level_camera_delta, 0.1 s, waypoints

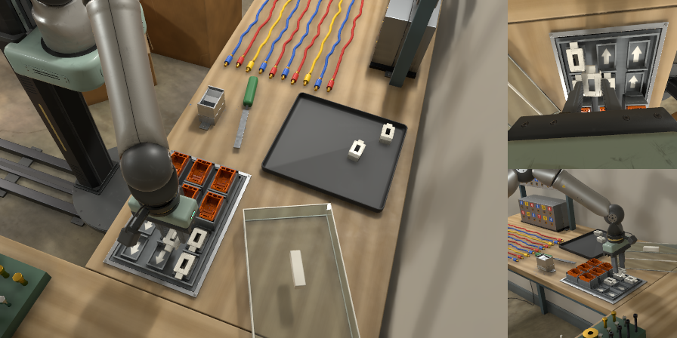R -140 739 365, 5 100 -1, -94 5 34, 29. Base. Camera 814, 1 82 57, 100 -2 0

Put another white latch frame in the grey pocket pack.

R470506486500500502495
